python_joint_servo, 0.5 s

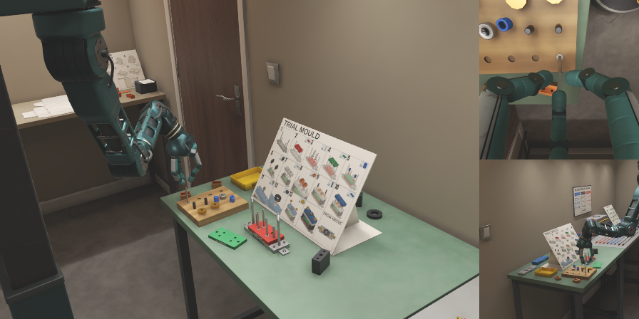R joints -50 22 86 -40 -99 -107, 408 282 117, 0 0 -100, -84 54 0, 19, tips 0 -18 152, 15 9 152, -15 9 152. Torso joints 831. Base. Camera -147 -954 746, 49 78 -39, 83 -55 -7
arm.servo_j([-0.871, 0.377, 1.506, -0.698, -1.727, -1.868])
arm.gripper.move(0.019)
arm.move_thumb(0.000, -0.018, 0.152)
arm.move_index(0.015, 0.009, 0.152)
arm.move_middle(-0.015, 0.009, 0.152)
torso.move(0.831)
base.move(0.000, 0.000, 0.000)

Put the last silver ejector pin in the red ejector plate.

arm.servo_j([-0.872, 0.370, 1.419, -0.692, -1.659, -1.822])
arm.gripper.move(0.018)
